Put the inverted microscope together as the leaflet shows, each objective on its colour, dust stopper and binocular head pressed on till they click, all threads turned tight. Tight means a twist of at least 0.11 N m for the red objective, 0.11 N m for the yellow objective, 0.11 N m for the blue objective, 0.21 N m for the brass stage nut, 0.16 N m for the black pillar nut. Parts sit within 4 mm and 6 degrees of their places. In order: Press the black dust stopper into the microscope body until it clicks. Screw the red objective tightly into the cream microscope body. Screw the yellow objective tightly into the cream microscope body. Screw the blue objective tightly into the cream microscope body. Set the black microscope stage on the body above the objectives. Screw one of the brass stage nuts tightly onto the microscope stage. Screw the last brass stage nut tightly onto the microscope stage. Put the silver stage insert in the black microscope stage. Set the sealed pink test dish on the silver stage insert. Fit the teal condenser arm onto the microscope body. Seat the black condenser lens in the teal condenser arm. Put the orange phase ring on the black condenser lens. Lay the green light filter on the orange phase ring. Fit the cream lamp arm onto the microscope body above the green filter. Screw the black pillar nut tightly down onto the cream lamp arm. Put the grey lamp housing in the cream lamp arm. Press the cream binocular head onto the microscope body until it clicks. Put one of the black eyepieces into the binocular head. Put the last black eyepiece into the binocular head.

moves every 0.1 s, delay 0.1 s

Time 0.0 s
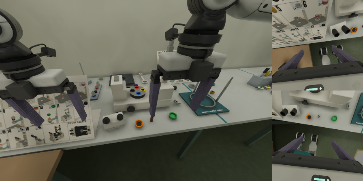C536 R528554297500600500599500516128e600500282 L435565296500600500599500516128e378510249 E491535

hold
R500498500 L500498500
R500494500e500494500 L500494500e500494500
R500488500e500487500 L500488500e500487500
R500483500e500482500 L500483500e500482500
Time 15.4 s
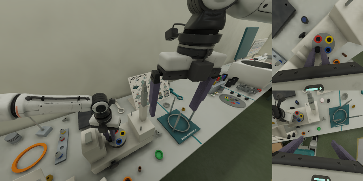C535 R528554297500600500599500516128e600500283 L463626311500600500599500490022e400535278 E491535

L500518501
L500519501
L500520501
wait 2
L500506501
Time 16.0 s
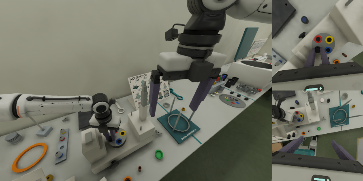C535 R528554297500600500599500516128e600500283 L463626312500600500600500490022e401536279 E491535

L500508501
L500506500
L500502501
hold
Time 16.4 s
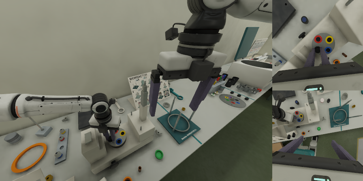C536 R528554297500600500599500516128e600500283 L463626311500600500600500490022e400535278 E491535

hold
L500501501
hold
L500501501500500500511
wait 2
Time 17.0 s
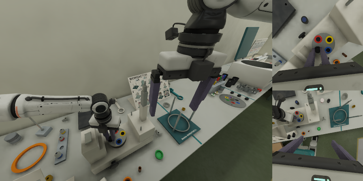C536 R528554297500600500599500516128e600500282 L463626311500600500599500490022e400535277 E491535

hold
hold
hold
L500493499
L500484500
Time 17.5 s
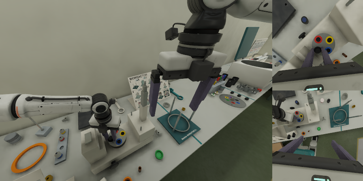C536 R528554297500600500599500516128e600500282 L463626311500600500599500490033e400536277 E491535

L500475500500497500500
L500468500500492500500
L499460501500487500500e497478495
L496455503500484500505e497475494
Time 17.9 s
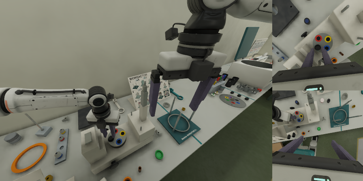C536 R528554297500600500599500516128e600500282 L463613311500600500600500499033e399528276 E491535

L489462509500482500500e495481493
L479474517499481500513e494488493
L470486525499481500500
L463494531500482500507
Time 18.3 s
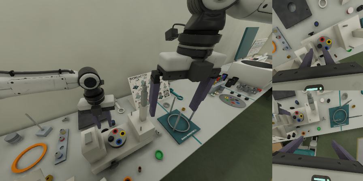C536 R528554297500600500599500516128e600500282 L458599315500600500597500523046e397522273 E491535

L460499532500482500500
L458501531500482500507
L456501527501481500500
L453500523501480501504e492502494
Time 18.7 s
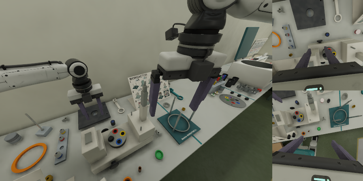C536 R528554297500600500599500516128e600500282 L438598330501600500585500553060e392525270 E491535

L450500515500479501500e490499491
L449500506500479500500
L449500497501480500500
L449501489501480501500
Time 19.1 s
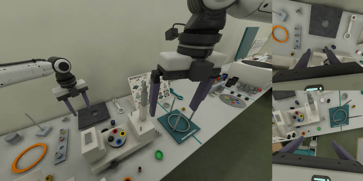C536 R528554297500600500599500516128e600500282 L419598336501600500567500574064e388525267 E491535

L451500483500481501500
L453500479500481501500e478499473
L455504477500481500500e479501472
L458509478500481500500e482504474
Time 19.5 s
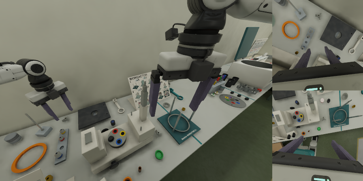C536 R528554297500600500599500516128e600500282 L397598329500600501541500591064e378526256 E491535

L465521482500480500500
L475533487500479500500
L486544493499480501500
L495549498499481501500
